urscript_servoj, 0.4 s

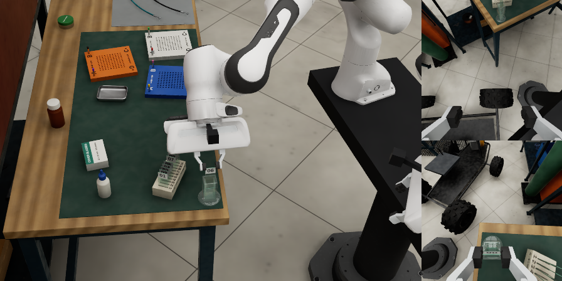R joints 21 41 12 81 47 40 94, 718 94 120, 8 70 -71, 99 -12 -1, 24. L joints -79 -84 45 164 82 100 78, 403 385 227, 52 -33 -79, -61 -79 -7, 80. Camera 996 963 1080, -22 -69 -69, -96 27 3
servoj([0.3720, 0.7197, 0.2065, 1.4182, 0.8126, 0.6955, 1.6363]) # right
rq_move(178) # right
servoj([-1.3838, -1.4609, 0.7847, 2.8634, 1.4375, 1.7502, 1.3591]) # left
rq_move(0) # left

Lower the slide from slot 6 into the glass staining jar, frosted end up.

servoj([0.3701, 0.7354, 0.2111, 1.4193, 0.8199, 0.6828, 1.6210]) # right
rq_move(203) # right
